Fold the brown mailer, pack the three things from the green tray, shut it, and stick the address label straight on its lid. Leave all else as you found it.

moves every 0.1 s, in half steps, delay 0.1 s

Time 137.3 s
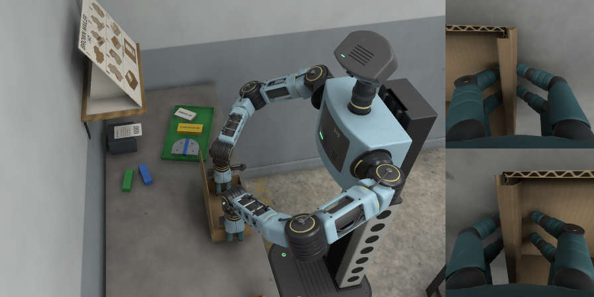C547 R498810487498600506517506402026t519479631i519522631m481522631r481479631e530750553 L507808432499600501517501401003t519500626i519481628m481481628r481500627e550722376

L502532499
hold
Ri500507502m500505501
hold
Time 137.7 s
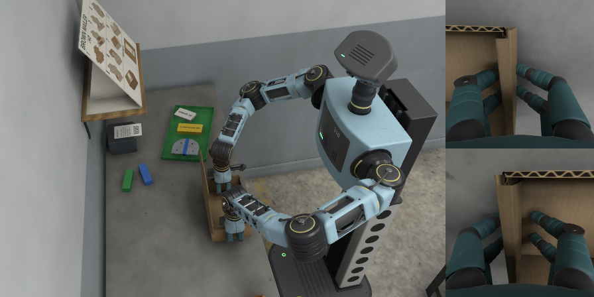C547 R498810487498600506517506402026t519479631i519522631m481522631r481479631e530750553 L507808432499600501517501401003t519500626i519481628m481481628r481499627e550722376

hold
hold
Lt500489494i500523490m500523490r500477484
Lt500490495i500520492m500520492r500479486
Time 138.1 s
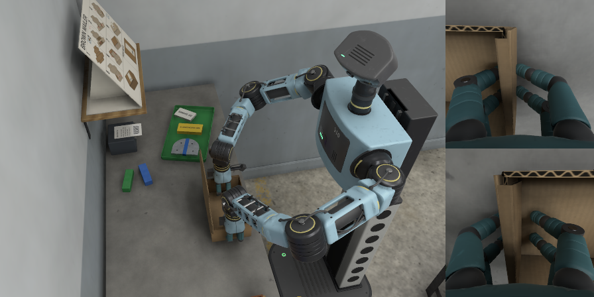C547 R498810487498600506517506402026t519479631i519522631m481522631r481479631e530750553 L507808432499600501517501401003t519500626i519481628m481481628r481499627e550722376

Rm500504502 Lt500491496i500518493m500519493r500481488
Ri500507503 Lt500492496m500518493
Li500517494m500517494r500482489
Lr500483489
Ri500507502
Lr500482489
Rm500504501 Li500518493m500518493
Lt500491496i500519493m500519493r500481488
R500510500t500494500i500513501m500510500r500494500 L500528500t500493497i500514495m500514495r500485491
R500500500t500482500i500528499m500525499r500482500 L500520500t500498499i500505499m500505499r500495498
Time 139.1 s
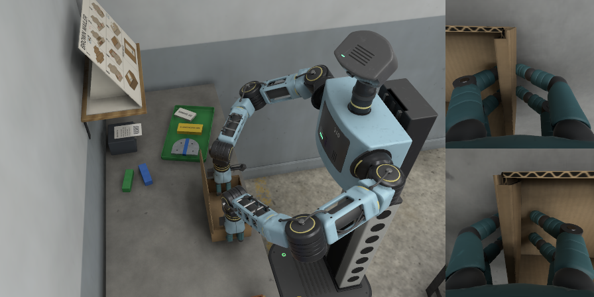C547 R498810487499600506517506402027t519478631i519521631m481522631r481478631e530750553 L507808431499600501517501401004t519500626i519480628m481480628r481499627e550722376

R500484500t500471500i500544496m500541496r500471500 L500512500t500501500i500499500m500499500r500501500
R500444500t500465500i500557490m500553491r500464500 L501504502t500503500i500497500m500497500r500503500
R501404504i500539492m500532496 L501490502t500505500i500496500m500495500r500505500
R506382516i500509499m500509500 L504472502t500524504i500485502m500485502r500525503
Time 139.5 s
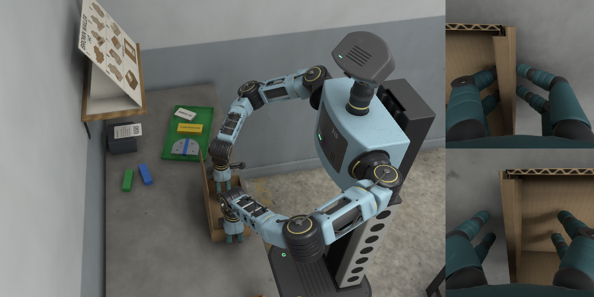C547 R497803487499600507517507402112t519442632i519573626m481570627r481444632e529748554 L507809431500600500517500401010t519503626i519477628m481476628r481502627e550722376

R507386533498500501500i500491504m500494503r500493499 L506458500t500524504i500485502m500485502r500525503
R505410564494500500500i500487506m500492504 L506434498t500518503i500491502m500492502r500520503
R499440591490502498500 L506410492t500508501i500500501m500500501
R481472611490508498500m500497501 L514398480i500506501m500506501r500504501e522446471
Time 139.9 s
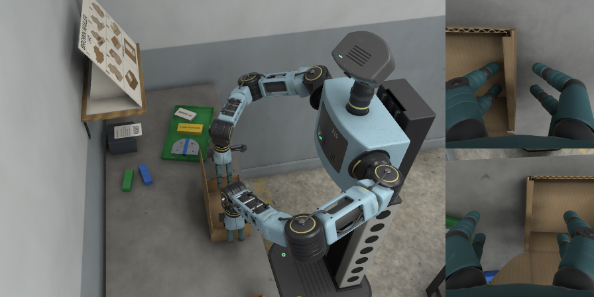C547 R498787495499600504517504401111t519438631i519565631m481564631r481438631e531742562 L508799431500600500517500401045t519526630i519465631m481465631r481526631e551717374

R465496616493516498500i500498500 L525402465i500507500m500507500
R446516615496524498500i500499500 L540418442i500505500
R432526608499530498500 L552434422503500500500m500503500r500501500
R421534604500534500500 L561446406511500501500
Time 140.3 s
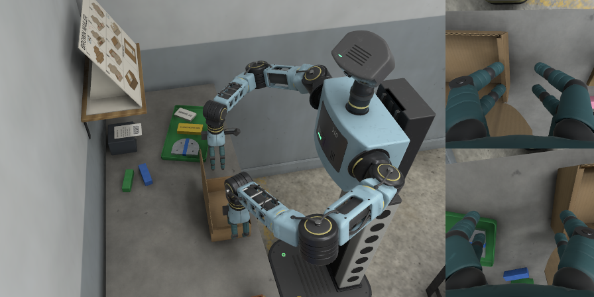C547 R490788514500600500505500400109t519438631i519563631m481563631r481438631e538738574 L513785423499600500517500401040t519527631i519471631m481471631r481527631e559710365

R417538603501534502500e506490510 L568452397520500502500
R414540602501534502500 L572456394525500502500
R419538599501532502500 L574458392527500504500
R442528571501524502500 L574460392529500504500
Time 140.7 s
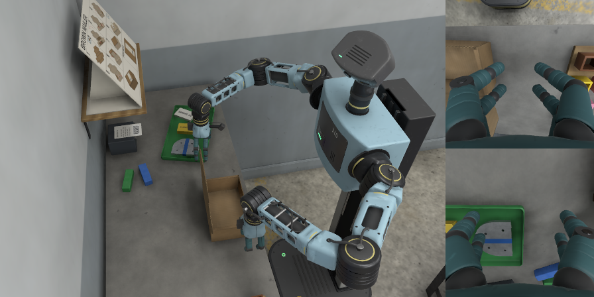C547 R478794529501600499488499401109t519438631i519563631m481563631r481438631e539737575 L522778409497599511517511402040t519527631i519472631m481472631r481528631e575710353

L568462397527500504500
R490504513503506503500 L550472426520500502500
hold
hold
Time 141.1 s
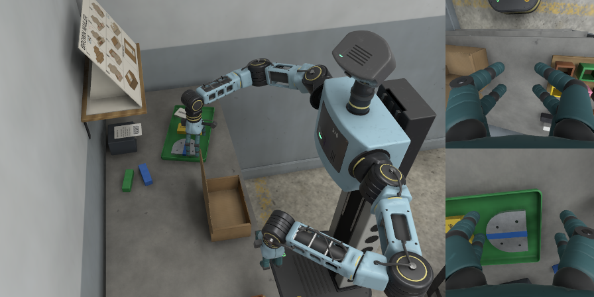C547 R472796536500600500480500402109t519438631i519563631m481563631r481438631e538737575 L532771393495597525516526405040t519527631i519472631m481472631r481528631e603714344

L503500497
L503500500500500500500
hold
hold
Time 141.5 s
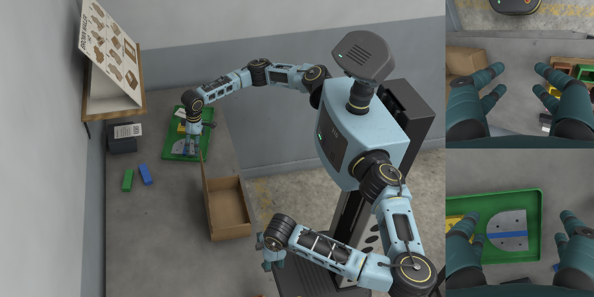C547 R472796536500600500480500402109t519438631i519563631m481563631r481438631e538737575 L532771393495597526516526405040t519527631i519472631m481472631r481528631e603714344

R503500500
hold
hold
L500502500
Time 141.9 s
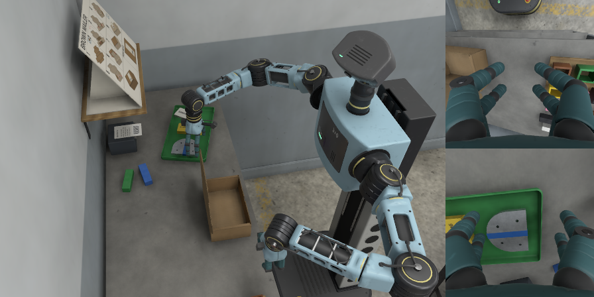C547 R472796536500600500480500402109t519438631i519563631m481563631r481438631e538737575 L532771393495597526516526405040t519527631i519472631m481472631r481528631e603714344

L502502499
hold
hold
hold
B501499500
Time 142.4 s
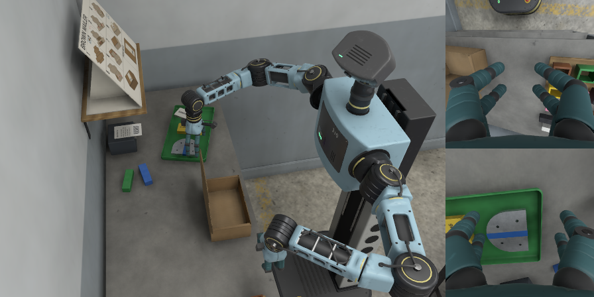C547 R472796536500600500480500402109t519438631i519563631m481563631r481438631e538737574 L532772393495597526516526405040t519527631i519472631m481472631r481528631e603714344

B506492500
B516481500
B525471500
B528467500
